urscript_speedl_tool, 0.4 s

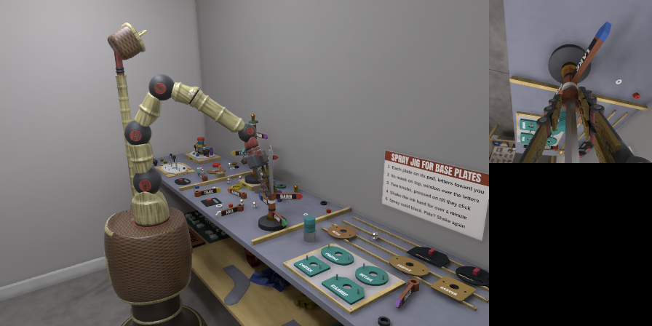R 85 596 1557, 32 91 -26, 63 0 78, 30. Base. Camera 761, -1 28 96, 100 5 0

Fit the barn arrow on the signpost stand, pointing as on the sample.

speedl(in_tool([0.005, 0.000, 0.009, 0.00, 0.00, 0.00]), a=5)
rq_move(169)
set_base([0.000, 0.000, 0.000])
